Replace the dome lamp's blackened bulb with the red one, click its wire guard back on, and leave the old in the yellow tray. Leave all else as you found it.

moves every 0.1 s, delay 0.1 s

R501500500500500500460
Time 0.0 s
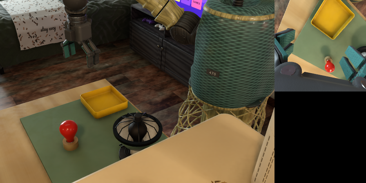C533 R450630493499600499579500439112e456562614

R504498496500504500460
R509496488500511500460
R516493479500519500460
R522491471500526500472e515475470
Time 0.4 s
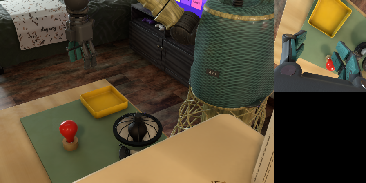C533 R452629490500600499572500430061e457559611

R526489466500532500500e519472464
R528489463500535500500e524470460
R529491462500535500500e527471459
R529492462500535500500e528473459
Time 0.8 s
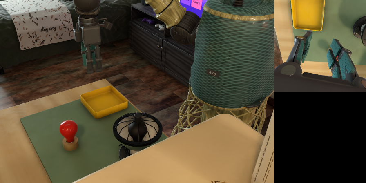C533 R465624473499600500524500403048e469544591

R528495463500536500500e530475459
R528499463499536500500e531477459
R528502462499535500500e532480458
R528504462500535500500e534483457
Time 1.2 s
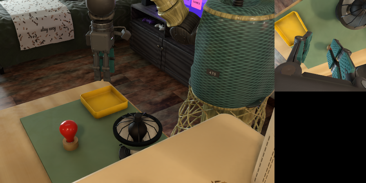C533 R476623459500600500477500403048e479536577

R528507463500535500500e535486456
R529508463499536500500e537489457
R528507464499535500500e537491459
R526507466500532500500e535494461
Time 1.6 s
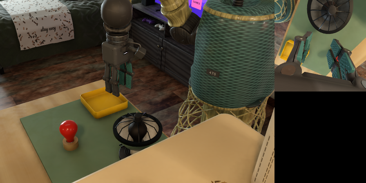C533 R491627440500600500425500433048e500528553

R521505471500526500500e530497468
R515504480499519500500e522499478
R509502489499512500500e513499489
hold
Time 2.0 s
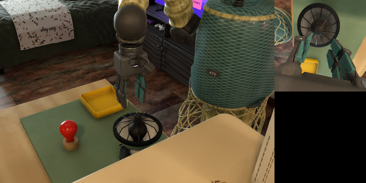C533 R498629431500600500409500459048e510528542

hold
hold
R501501500
R507507497
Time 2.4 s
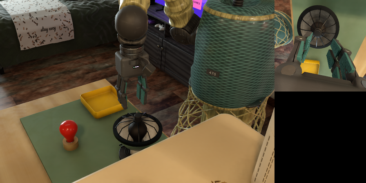C533 R498629431500600500408500460048e510528542

R512514495
R511522496
R507526498e499506490
R503523500e496506492
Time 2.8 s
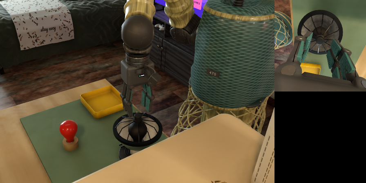C533 R502636429500600500409500459048e512528539

R500517500e497504495
R500508500e498502497
Re499501499
hold
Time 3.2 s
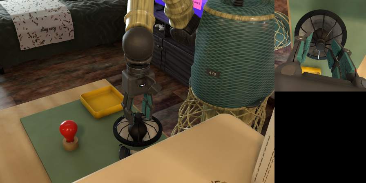C533 R502642429500600500409500460048e510530536

R500500501500500500460
R500500501500500500460
R500500500500500500460
R500500500500500500475
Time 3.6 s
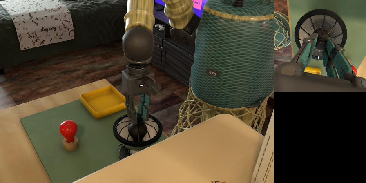C533 R502642429500600500409500460019e510530536

R501499500
R501493501
R500487501
R500484500
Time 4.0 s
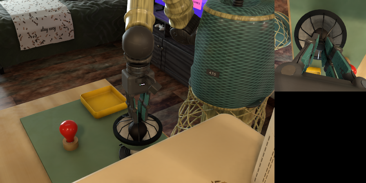C533 R502641429500600500409500460018e511530537

R500487499
R501492500
hold
R500499500
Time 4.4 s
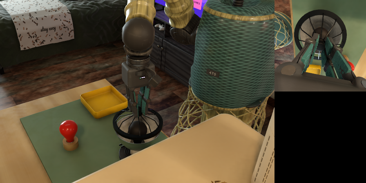C533 R502636429500600500409500460018e512529538

hold
R500498499
R499490499e498499503
R495482496e497499503
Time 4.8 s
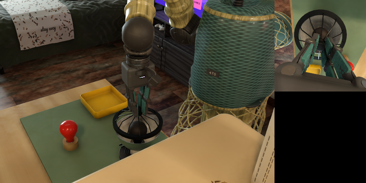C533 R502634429500600500409500460018e512528539

R481483488e492506495
R467490478e486515485
R458499471e482522478
R455503470e481526474
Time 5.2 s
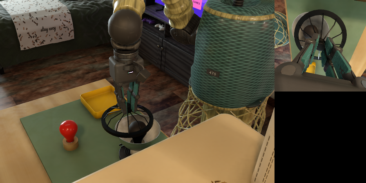C533 R492629422501600500409501460018e508531536

R455503470e482528473
R455505470e483530472
R460516473e484531472
R467528477e485530475
